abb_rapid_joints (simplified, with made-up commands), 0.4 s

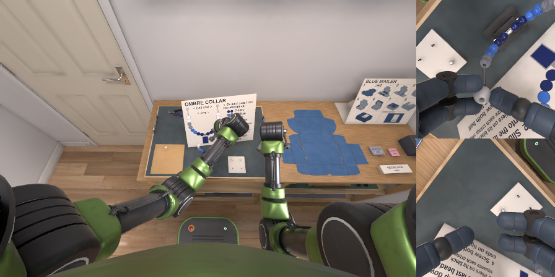R joints 1 -3 117 -25 -83 -143, 480 -274 1028, -1 0 -100, -74 67 0, 20, tips 0 -19 129, 12 18 131, -12 18 131. L joints -40 21 81 -40 -94 -104, 530 -61 996, 0 0 -100, 75 66 0, 5, tips 0 12 128, 12 -11 130, -12 -10 130. Torso joints 780. Base. Camera 100 -1 1769, 50 1 -87, 1 -100 0
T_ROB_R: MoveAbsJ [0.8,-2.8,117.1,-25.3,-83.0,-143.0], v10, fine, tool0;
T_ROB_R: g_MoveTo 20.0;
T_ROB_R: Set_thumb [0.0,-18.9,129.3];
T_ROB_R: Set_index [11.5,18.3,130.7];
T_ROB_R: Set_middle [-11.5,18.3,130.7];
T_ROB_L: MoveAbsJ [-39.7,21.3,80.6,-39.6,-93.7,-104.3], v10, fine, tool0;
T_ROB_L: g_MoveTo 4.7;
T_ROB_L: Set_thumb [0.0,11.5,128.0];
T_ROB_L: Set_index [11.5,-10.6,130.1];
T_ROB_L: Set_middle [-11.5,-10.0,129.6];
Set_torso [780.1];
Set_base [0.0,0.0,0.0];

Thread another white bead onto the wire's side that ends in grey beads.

T_ROB_R: g_MoveTo 20.3;
T_ROB_R: Set_thumb [0.0,-19.1,129.4];
T_ROB_R: Set_index [11.5,18.1,130.9];
T_ROB_R: Set_middle [-11.5,18.1,130.9];
T_ROB_L: MoveAbsJ [-39.4,20.9,78.4,-39.5,-91.5,-102.9], v40, fine, tool0;
T_ROB_L: g_MoveTo 0.0;
T_ROB_L: Set_thumb [0.0,9.5,127.0];
T_ROB_L: Set_index [11.5,-6.9,128.3];
T_ROB_L: Set_middle [-11.5,-7.3,128.0];
Set_base [-0.1,0.0,0.0];
